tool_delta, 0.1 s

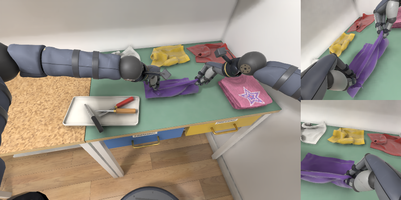R 208 456 462, -49 87 -6, 2 8 100, 0, tips 15 40 124, 25 48 125, 5 48 126, -13 47 121, -28 49 109. L 25 457 431, 18 98 3, -35 9 -93, 0, tips 14 -40 125, 19 -53 126, 4 -51 125, -12 -47 122, -28 -49 109. Base. Head 5 52. Camera 1343, 0 79 62, 100 0 0

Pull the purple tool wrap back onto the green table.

R490486508503498502500t502521491i495488495m500494496r500500500l500500500 L508515510497499500501t504476491i500516494m501505497r500499500l500500500 B500500500
